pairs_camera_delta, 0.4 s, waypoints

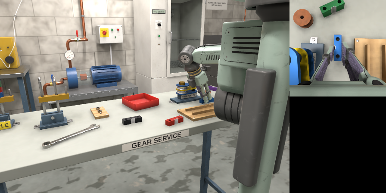R 305 4 1039, 45 77 44, 43 25 -87, 21. Base. Camera 336, -2 -96 -29

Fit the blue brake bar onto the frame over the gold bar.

position x=-28 y=-42 z=-29 rotation rx=+4.4 ry=+4.8 rz=+7.1 grip=-21
